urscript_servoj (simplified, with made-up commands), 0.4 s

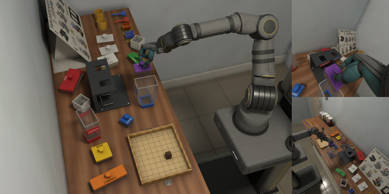R joints -66 -42 -71 107 110 -57 -95, 457 -244 1094, 39 15 -91, 40 -92 1, 4, tips 13 27 105, 13 52 105, 6 37 55. Torso joints 510. Base. Camera 696 618 1962, -18 -62 -77, -96 28 -1
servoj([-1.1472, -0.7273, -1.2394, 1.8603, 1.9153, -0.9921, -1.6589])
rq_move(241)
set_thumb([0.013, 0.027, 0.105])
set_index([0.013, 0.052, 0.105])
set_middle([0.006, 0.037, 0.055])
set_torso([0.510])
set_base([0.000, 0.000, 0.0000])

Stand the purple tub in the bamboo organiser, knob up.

servoj([-1.1017, -0.6231, -1.0735, 2.1232, 1.8901, -0.9432, -1.3474])
rq_move(255)
set_thumb([0.014, 0.034, 0.103])
set_index([0.014, 0.045, 0.103])
set_middle([0.005, 0.037, 0.055])
set_base([0.000, 0.000, -0.0001])
